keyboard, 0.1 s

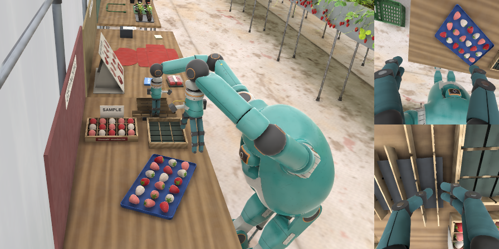R -88 978 1827, 1 100 1, 16 1 -99, 15, tips 0 -16 146, 12 16 147, -12 16 147. L 67 672 1099, 0 100 0, -33 0 95, 126, tips 0 75 145, 12 -74 147, -12 -74 147. Camera 1027, 4 50 87, 100 -8 0

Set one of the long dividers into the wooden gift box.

R> f4 x10 thumb 0 2 0 index 0 -1 0 middle 0 -1 0
